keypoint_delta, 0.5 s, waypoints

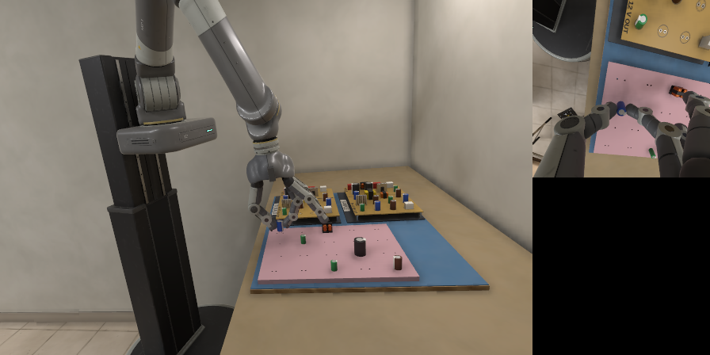R 2 304 708, 7 100 1, 100 -7 5, 12, tips 0 -19 176, 30 106 170, 0 17 178, -30 106 171. Base. Camera 381, -3 26 97, 100 10 0

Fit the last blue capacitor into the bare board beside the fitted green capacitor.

R524500554513499503474501469t500504499i500500500m500494498r500500500 B500500500
